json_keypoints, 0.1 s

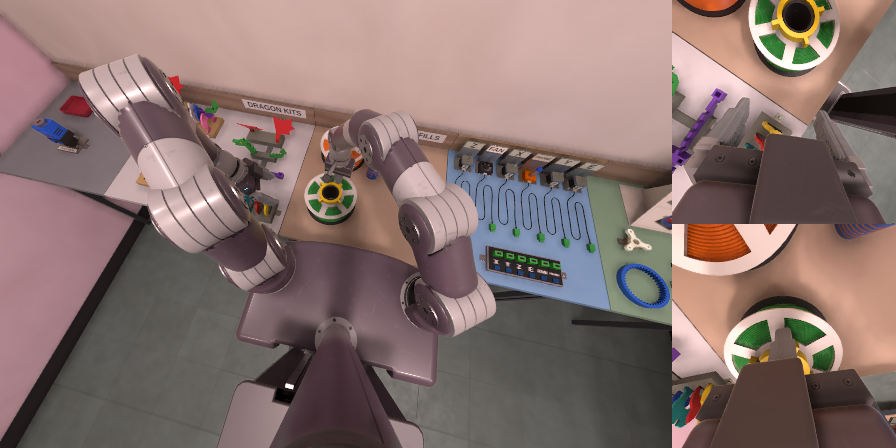R 455 99 83, 0 1 -100, -11 -99 -1, 0. L 324 302 167, 17 -47 -87, -91 -41 4, 94. Base. Camera -2 14 823, 35 7 -93, 21 -98 0
{"right": {"points": [456.0, 97.1, 202.7, 456.5, 108.7, 82.8, 454.3, 88.8, 82.6]}, "left": {"points": [303.2, 358.5, 270.6, 271.9, 278.9, 169.0, 375.6, 325.2, 164.4]}, "base": [0.0, 0.0, 0.000]}

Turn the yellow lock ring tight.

{"right": {"points": [426.2, 64.9, 202.8, 426.7, 75.4, 82.9, 424.8, 55.5, 82.8]}, "left": {"points": [303.0, 358.1, 270.9, 271.8, 278.7, 169.2, 375.5, 325.1, 164.6]}}
